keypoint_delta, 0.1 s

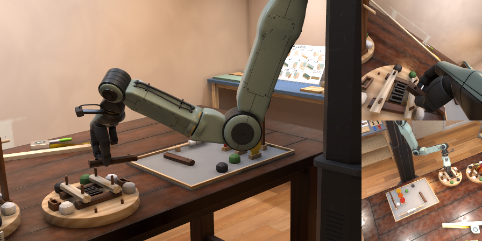R -242 449 1367, 1 100 1, -39 -1 92, 19, tips 20 37 148, 31 76 150, 8 76 150, -13 51 67. Base. Camera 1504, -1 25 97, 100 5 0

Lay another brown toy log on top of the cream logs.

R482499469497500513502500483t502524492i498488497m500489496r500499501
